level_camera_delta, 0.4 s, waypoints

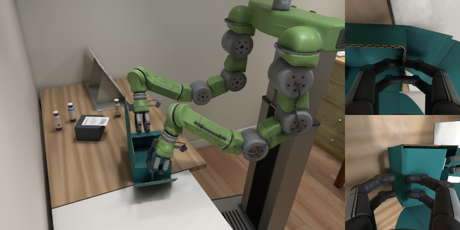R -114 697 1037, 11 87 -48, 21 -49 -84, 20, tips 19 -21 130, 18 16 127, -18 16 127, -18 -21 131. L -59 720 824, -38 92 -9, 24 0 -97, 0, tips 18 8 130, 18 -6 130, -18 -5 127, -18 5 127. Base. Camera 773, 1 50 87, 100 -2 0

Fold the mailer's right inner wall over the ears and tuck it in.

R501524492534501508508t500499500i500508505m500507505r500500500 L500516498501500498500t500488492i500519487m500517489r500482489 B500500501
